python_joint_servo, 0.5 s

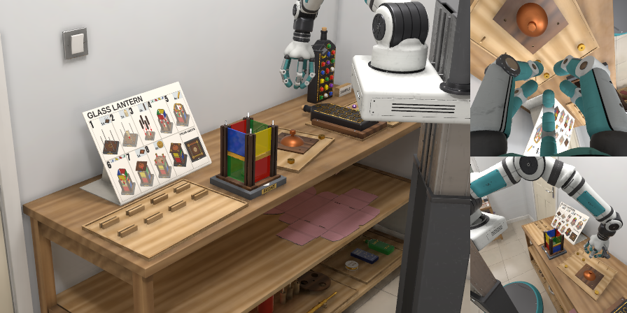R joints 70 61 70 10 56 -138, 307 -586 246, 10 15 -98, 46 87 18, 32, tips 0 -25 146, 23 -8 146, 14 19 146, -14 19 146, -23 -8 147. Torso joints 860. Base. Camera 360 1823 988, 6 -92 -39, -100 -7 1
arm.servo_j([1.227, 1.060, 1.214, 0.170, 0.984, -2.410])
arm.gripper.move(0.032)
arm.move_thumb(0.000, -0.025, 0.146)
arm.move_index(0.023, -0.008, 0.146)
arm.move_middle(0.014, 0.019, 0.146)
arm.move_ring(-0.014, 0.019, 0.146)
arm.move_little(-0.023, -0.008, 0.147)
torso.move(0.860)
base.move(0.000, 0.000, 0.000)

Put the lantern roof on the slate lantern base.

arm.servo_j([1.226, 1.058, 1.218, 0.170, 0.982, -2.409])
arm.gripper.move(0.033)
arm.move_thumb(0.000, -0.025, 0.147)
arm.move_index(0.024, -0.008, 0.147)
arm.move_middle(0.015, 0.020, 0.147)
arm.move_ring(-0.014, 0.020, 0.147)
base.move(-0.028, -0.053, 0.027)
